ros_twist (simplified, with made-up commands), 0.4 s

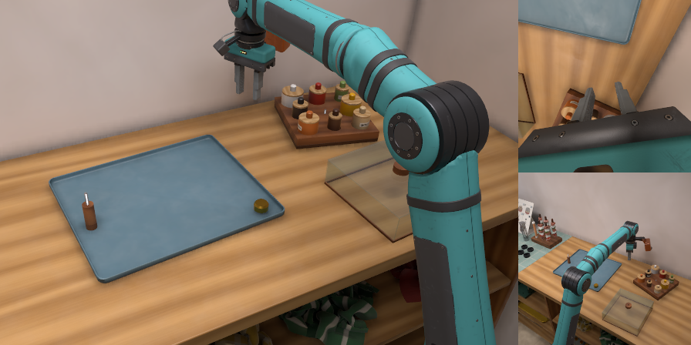R 803 302 135, 0 0 -100, 66 75 0, 38. Base. Camera -353 460 748, 80 -13 -59, -13 -99 4

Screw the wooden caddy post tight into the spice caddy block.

twist: {linear: {x: -0.159, y: 0.176, z: 0.001}, angular: {x: 0.01, y: -0.02, z: 0.56}}
gripper: {position: 0.038}
cmd_vel: {linear: {x: 0.000, y: 0.000}, angular: {z: 0.000}}
